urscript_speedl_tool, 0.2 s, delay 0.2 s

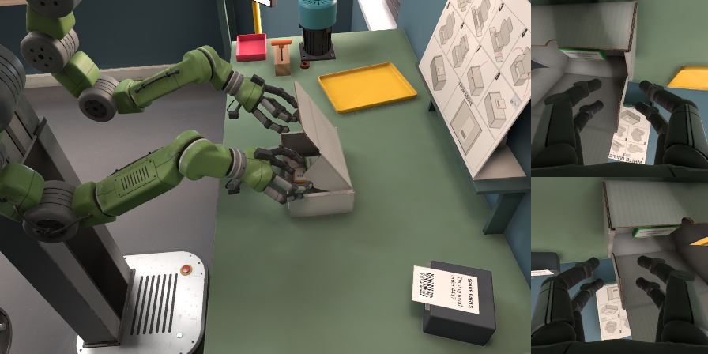R 19 678 648, 79 56 25, -21 -13 97, 53, tips 18 -36 146, 18 33 146, -18 33 147, -18 -33 147. L 9 678 865, 81 56 -16, 11 13 99, 52, tips 18 35 146, 18 -33 146, -18 -33 147, -18 33 146. Base. Camera 1633, -6 72 69, 100 8 0

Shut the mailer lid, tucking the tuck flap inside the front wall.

speedl(in_tool([-0.030, -0.054, -0.065, -0.53, 0.31, -0.11]), a=5) # right
rq_move(38) # right
set_thumb([0.000, -0.053, 0.003]) # right
set_index([0.000, 0.054, 0.001]) # right
set_middle([0.000, 0.054, 0.001]) # right
set_ring([0.000, -0.056, 0.001]) # right
speedl(in_tool([-0.031, 0.054, -0.065, 0.54, 0.30, 0.12]), a=5) # left
rq_move(41) # left
set_thumb([0.000, 0.050, -0.002]) # left
set_index([0.000, -0.054, 0.001]) # left
set_middle([0.000, -0.056, 0.001]) # left
set_ring([0.000, 0.055, 0.001]) # left
set_base([0.000, 0.000, 0.00])
